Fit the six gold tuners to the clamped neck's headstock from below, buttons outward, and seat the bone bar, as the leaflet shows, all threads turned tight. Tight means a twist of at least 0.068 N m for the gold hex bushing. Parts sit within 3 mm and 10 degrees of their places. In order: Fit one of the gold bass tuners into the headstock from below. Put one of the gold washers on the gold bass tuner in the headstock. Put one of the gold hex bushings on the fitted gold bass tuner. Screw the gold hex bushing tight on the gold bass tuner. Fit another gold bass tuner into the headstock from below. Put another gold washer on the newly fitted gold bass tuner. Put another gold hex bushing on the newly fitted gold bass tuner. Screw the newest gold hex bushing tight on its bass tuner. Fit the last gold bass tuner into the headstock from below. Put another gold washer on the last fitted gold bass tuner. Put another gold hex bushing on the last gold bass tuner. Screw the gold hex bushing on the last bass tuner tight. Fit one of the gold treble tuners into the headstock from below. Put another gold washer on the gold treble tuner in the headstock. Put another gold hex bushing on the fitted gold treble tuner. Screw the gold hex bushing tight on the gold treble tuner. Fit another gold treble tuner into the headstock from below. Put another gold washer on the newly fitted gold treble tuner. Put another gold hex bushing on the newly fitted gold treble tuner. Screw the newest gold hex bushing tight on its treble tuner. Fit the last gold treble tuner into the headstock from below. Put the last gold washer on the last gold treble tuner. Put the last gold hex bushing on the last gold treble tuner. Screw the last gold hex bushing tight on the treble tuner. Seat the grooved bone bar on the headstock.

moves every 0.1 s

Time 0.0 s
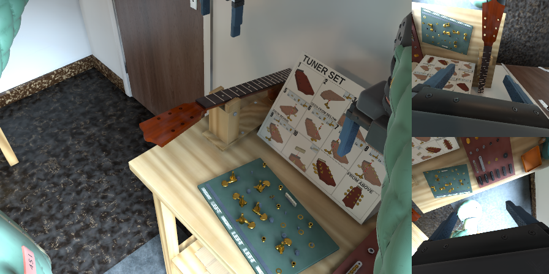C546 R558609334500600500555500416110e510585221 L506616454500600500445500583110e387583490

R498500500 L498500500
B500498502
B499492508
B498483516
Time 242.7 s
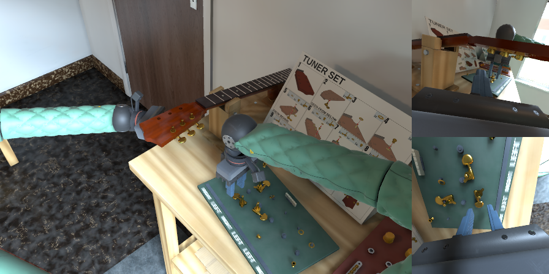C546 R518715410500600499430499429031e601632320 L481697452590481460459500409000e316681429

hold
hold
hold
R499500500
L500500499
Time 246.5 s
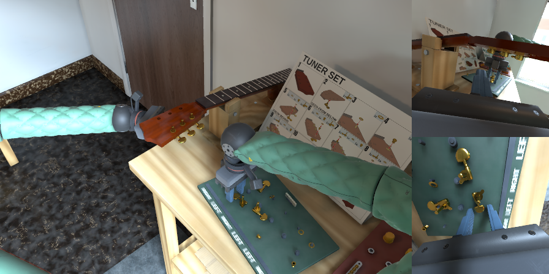C546 R518722410500600500427500432031e601636321 L481697452590481460459500409000e316681429

R500479499500495500500
R500478498500493500500
R499488497500492500500
R499498498500493500500
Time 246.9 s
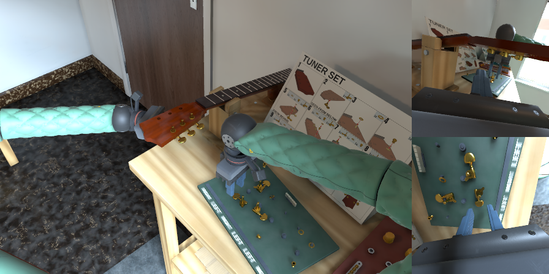C546 R518715410500600500433500426031e601632320 L481697452590481460459500409000e316681429

hold
hold
hold
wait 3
R501505499500503500500
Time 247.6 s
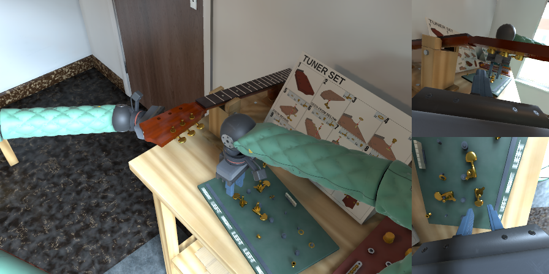C546 R517715410500600500435500424031e601632320 L481697452590481460459500409000e316681429

R502511499500506500500
R502517499501508500500
R502518499501507500500
R501515499500505500500
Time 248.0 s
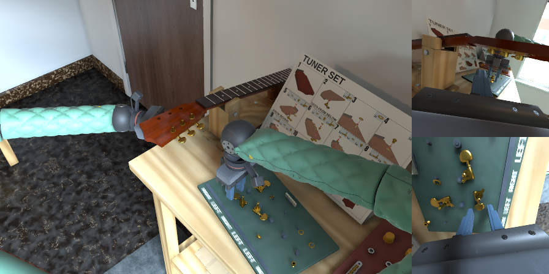C546 R518721410500600500428500430031e601635321 L481697452590481460459500409000e316681429

R501509499
hold
hold
hold
R500501499500500500469
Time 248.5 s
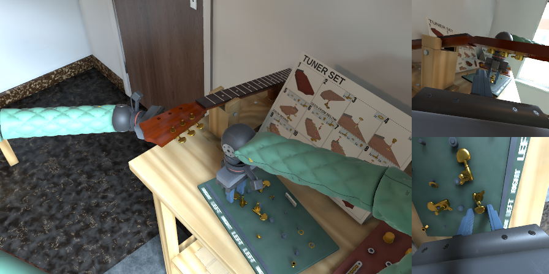C546 R518723410500600500427500432031e601636321 L481697452590481460459500409000e316681429

hold
hold
hold
hold
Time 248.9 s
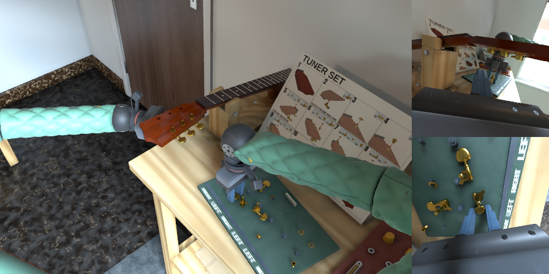C546 R518723410500600500427500432022e601636321 L481697452590481460459500409000e316681429

hold
hold
hold
R500500499500500500510
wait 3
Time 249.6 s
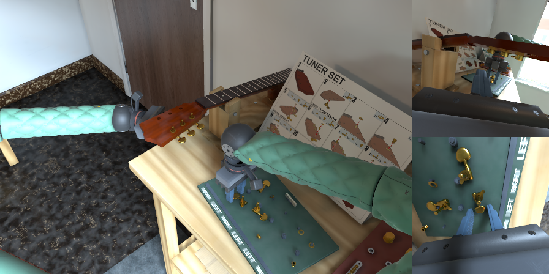C546 R518723410500600500427500432031e601636322 L481697452590481460459500409000e316681429

R501499498
R501496498
R500488499501498500500e499493499
R499478499501496500500
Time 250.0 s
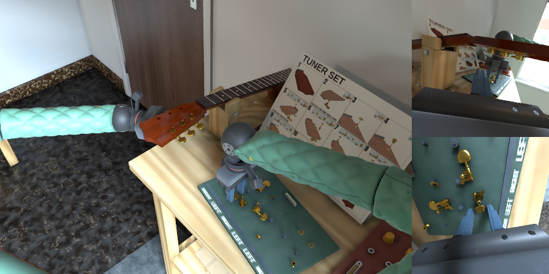C546 R518721410500600500428500431031e601634321 L481697452590481460459500409000e316681429

R499478499500494500500
R499488498500493500500
R499498498500495500500
L501500499
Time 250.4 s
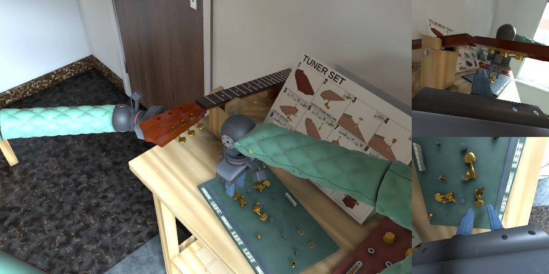C546 R517715410500600500434500425031e601632320 L481697452590481460459500409000e316681429

hold
hold
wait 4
R501506499500502500500
R501511499500504500500
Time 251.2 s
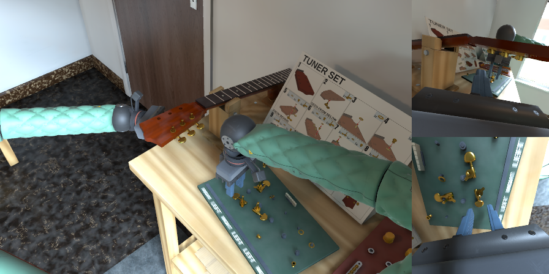C546 R517716410500600500432500426031e601632320 L481697452590481460459500409000e316681429

R501517499500505500500
R502518499500505500500
R502515499
R501509499
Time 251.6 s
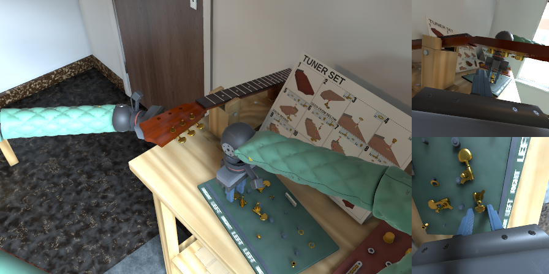C546 R518723410500600500429500430031e601635321 L481697452590481460459500409000e316681429

R500504499
hold
hold
R500501499500501500469
hold
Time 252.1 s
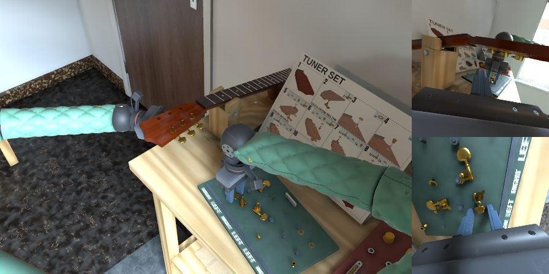C546 R518723410500600500428500430031e601636322 L481697452590481460459500409000e316681429

hold
hold
hold
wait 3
R501497498
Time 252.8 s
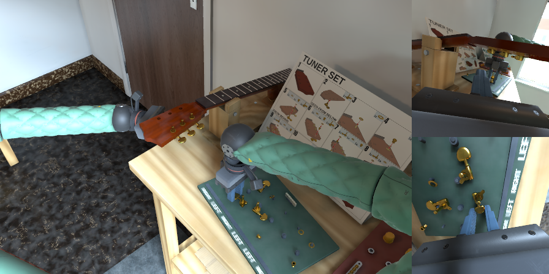C546 R518723410500600500428500430021e601636322 L481697452590481460459500409000e316681429

R500491499e498494501
R498478502e496489502
R495465506500502500500e494483503
R490452513500503500500e489478508
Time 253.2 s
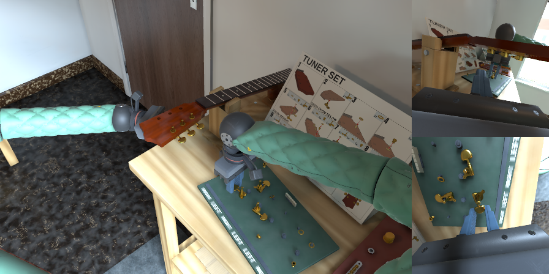C546 R517713412500600500427500432021e600631321 L481697452590481460459500409000e316681429

R484444520500504500500e483474514
R479442525500505500500e477474521
R477445528500505500500e474476524
R475447531500505500500e471477527
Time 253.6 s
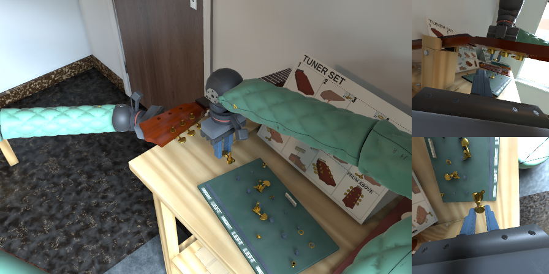C546 R508689423500600500423500437021e592620328 L481697453590481460459500409000e316681429

R474452533500505500500e468479529
R471456537501505500500e464482532
R468461540501504500500e460485535
R464469543500504500500e455490540
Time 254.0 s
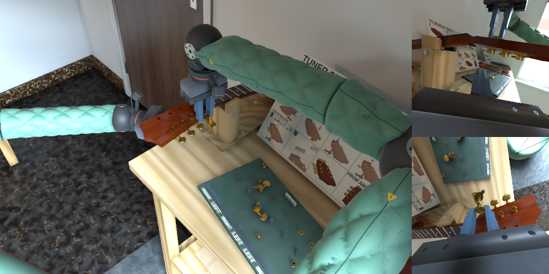C546 R495671440500600500418500442021e578611340 L481697452590481460459500409000e316681429

R461479547500505500500e451495543
R460498548501505500500e450505545
R462515546501505500500e452514543
R465532541501505500500
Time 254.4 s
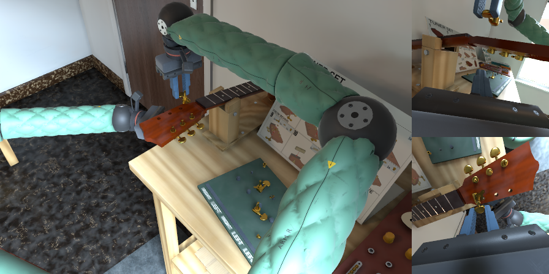C546 R479671460500600499414499448021e558611357 L481697452590481460459500409000e316681429

R470542535501504500500
R483544520501503500500
R494538506
R503531495
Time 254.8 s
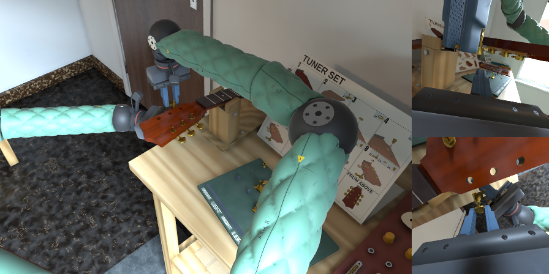C546 R472688467500600500413499451021e549620367 L481697452590481460459500409000e317681429

R507524490
R510514486
R511505484
R510500486
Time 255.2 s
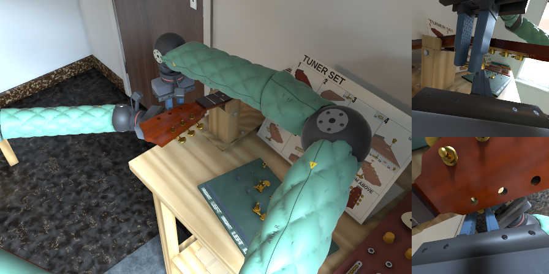C546 R476693462500600500413500451021e554622364 L481697452590481460459500409000e316681429

R507500490
hold
R501500498
hold
hold
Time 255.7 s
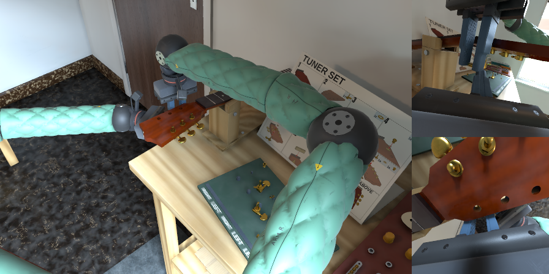C546 R477693461500600500413500451021e556622363 L481697452590481460459500409000e316681429

hold
R501500498
hold
R501500498
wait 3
R500497498 L500497499
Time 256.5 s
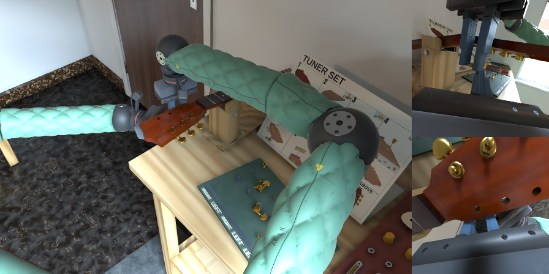C546 R477693460500600500413500451021e557622363 L481697452590481460459500409000e316681429

R500495498 L500494499
R500492499501500499500e495496501 L500490499
R500491499e494496502 L500488498
R500490498e495497502 L500487498
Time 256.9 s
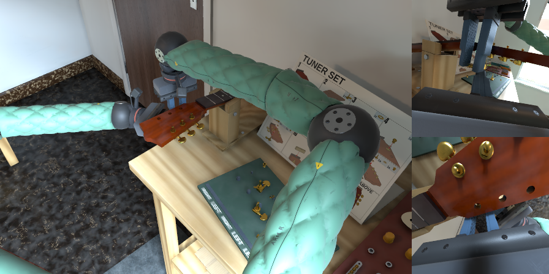C546 R477690460500600501413501451021e556619362 L481693452590481460459500409000e316680429

R501490498 L501487499
R501491499 L501489499
R501494499 L501492499
R500497499 L500495499
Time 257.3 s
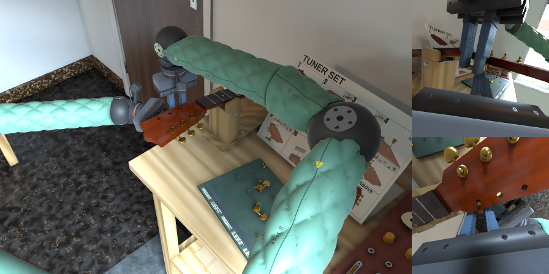C546 R478686460501600501413501451021e556617361 L481689453590482460459500409000e316678429

hold
L500499498
hold
R500500498
R500499498 L501498498
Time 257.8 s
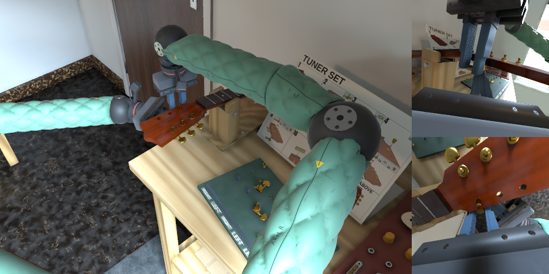C546 R478686460501600501413501451021e556617361 L481688453590482460459500409000e315678429

R500498498 L501496498
R500497498 L500494498
R500497498 L500494499
hold
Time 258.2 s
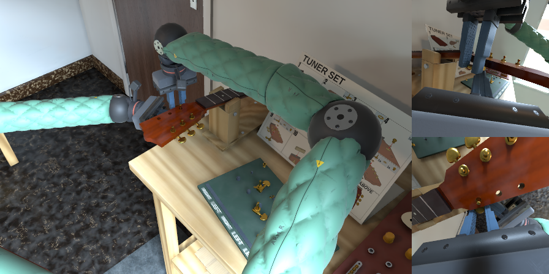C546 R478685461501600501413501451021e556617361 L481688453590482460459499409000e315677429

hold
hold
L501495498500500499500
hold
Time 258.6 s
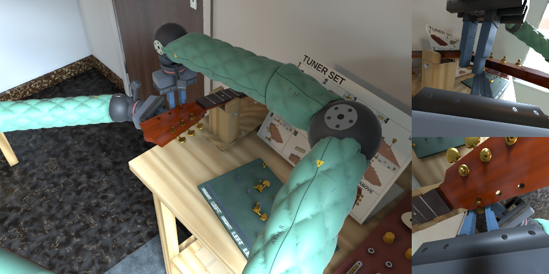C546 R478685461501600501413501451021e556616361 L481688453590483460459499409000e315677429

hold
L501496498
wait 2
R500500497500500501510
R500500497500500501504
L501497498
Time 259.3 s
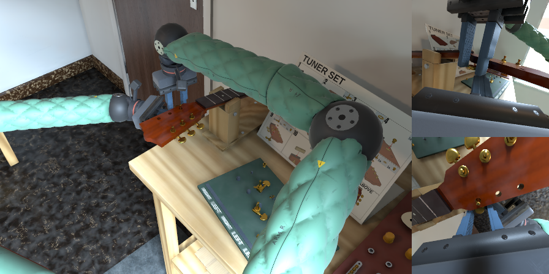C546 R477685460500600501413500451031e556617361 L481688453590483460459500409000e315676429

L501498498
hold
hold
R501498499
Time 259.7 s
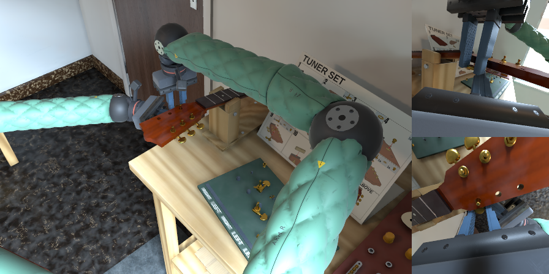C546 R477685460500600501413500451025e556617361 L481688453590483460459500409000e315677429

R500494499
R500487499 L500497498
R500480498
R509473490500497500500
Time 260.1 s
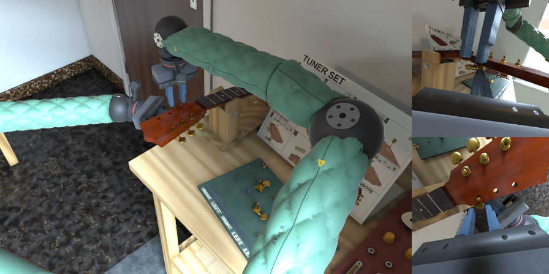C546 R477678460500600500413500451025e556615360 L481688453590483460459500409000e315677429

R524468477500493500500 L501496498
R539474464500490500500e534490470
R548488455500489500500
R551502451500488500500
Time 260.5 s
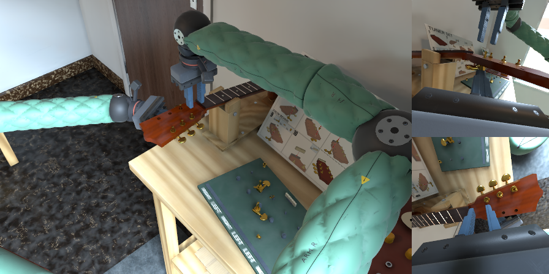C546 R494670445500600501421501439025e569610347 L481688452590483460459500409000e315677429

R551511451499488500500
R551517452499488500500e546515458
R551520451499488500500e544516456 L500497499
R548521453500489500500e540518456
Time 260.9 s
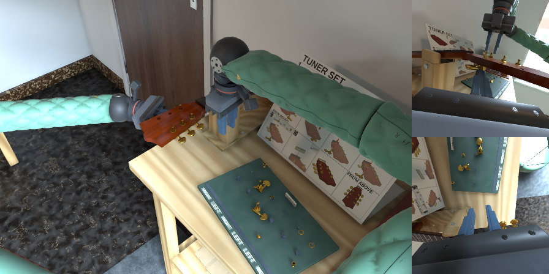C546 R514677426500600501432500426025e589615328 L481688453590483460459500409000e315677429

R549524453500489500500e539522454
R548526454499489500500e535523454
R548528455499488500500e532524454
R547530455500488500500e530527452
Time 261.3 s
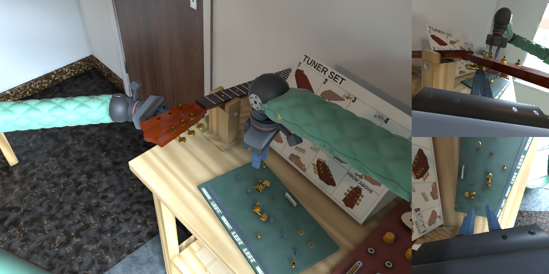C546 R532686410500600500444500417025e605623307 L481688453590483460459500409000e315677429

R545531457500489500500e527527452
R545535457500489500500e523528452
R543537459499489500500e520527453
R540542462499489499500e517529457
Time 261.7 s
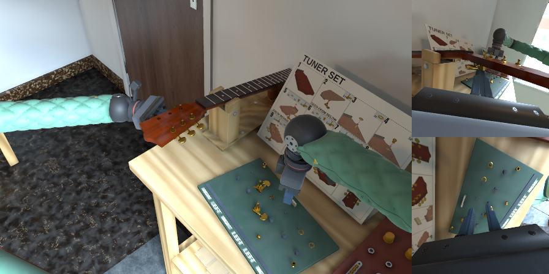C546 R552702391499600500460500409025e616634285 L481688453590483460459500409000e315677429

R535546466500489499500e513528463
R526542475500490500500e509522473
R515533484500493500500
R506520493500496500500
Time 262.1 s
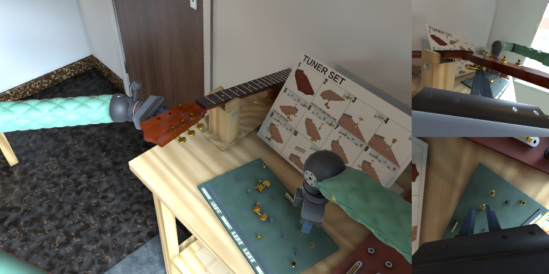C546 R561718382500600500471500404025e620643271 L481688452590483460459500409000e315677429

R501510497
hold
hold
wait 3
R499501500
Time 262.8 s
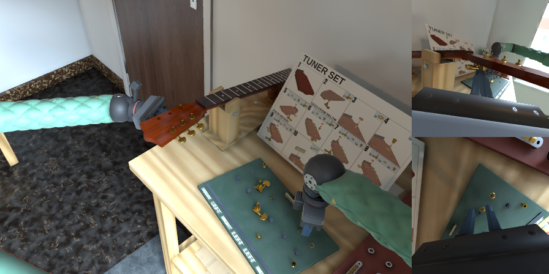C546 R562719382500600500472500404025e620645271 L481688452590483460459500409000e315677429

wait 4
L500496499
hold
hold
hold
R499502499500504500492
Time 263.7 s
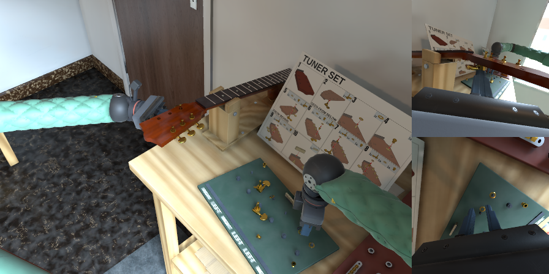C546 R561719382500600500472500404025e620645271 L481688453590483460459500409000e315677429

R499504499500509500500 L500497498
R500506498500512500500
R500508498500512500500
R500508498500508500500
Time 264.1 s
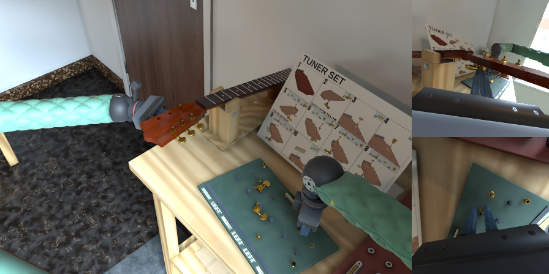C546 R561721382500600500458500409017e620646272 L481688452590483460459500409000e315677429

R499508499
R499506499
R499504499
R500502499
hold
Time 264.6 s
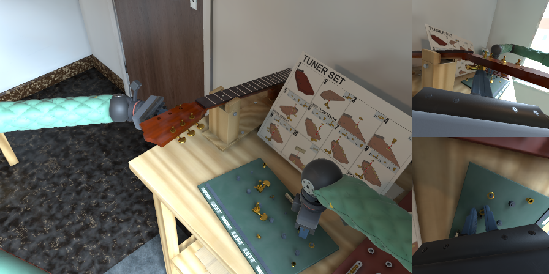C546 R561724382499600500456500410017e620646272 L481688452590483460459500409000e315677429

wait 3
R500502498
R499503498
R499503497
L500496499
R499503497
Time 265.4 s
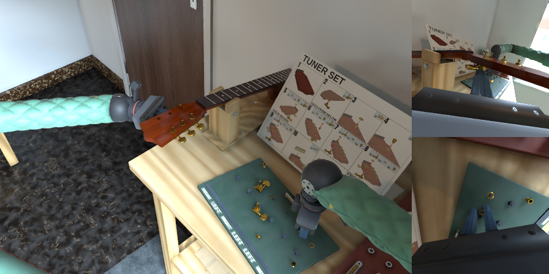C546 R561724382500600500456500410017e620647272 L481688453590483460459500409000e315677429

R499504496
hold
R499504496
R499504497
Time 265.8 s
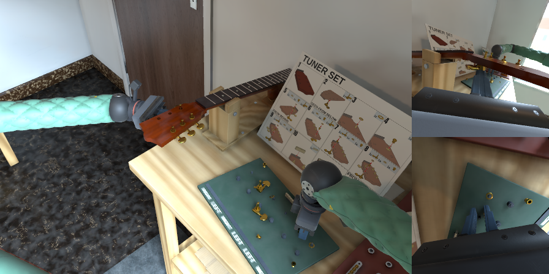C546 R561724381500600500456500410018e620647271 L481688453590483460459500409000e315677429

hold
R499504497500500500500 L501497498
hold
hold
